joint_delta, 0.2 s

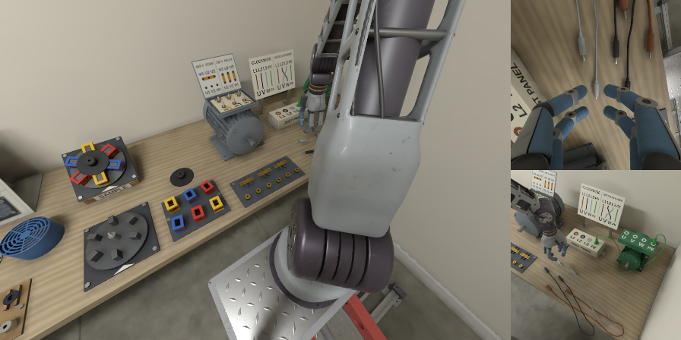R joints 43 29 110 -3 41 161, 671 -364 85, -2 -3 -100, -93 37 1, 23, tips 19 -20 146, 18 20 147, -18 19 147, -18 -20 146. Torso joints 359. Base. Camera 293 148 525, 53 -35 -78, -55 -84 0

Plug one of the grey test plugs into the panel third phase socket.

R507541505497455507499t500499500i500500500m500500500r500500500 B500500500
